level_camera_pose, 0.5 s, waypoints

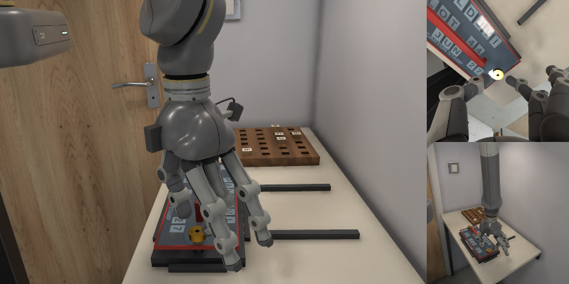R -37 269 402, 0 100 0, 67 0 -74, 34, tips 0 -30 176, 30 104 171, 0 27 178, -30 105 171. Camera 354, -1 36 93, 100 4 0
R491567350500600500567500426034t500500500i500500500m500500500r500500500

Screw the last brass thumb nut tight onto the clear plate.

R481547353500600500567500426037t500498500i500520487m500501500r500519486
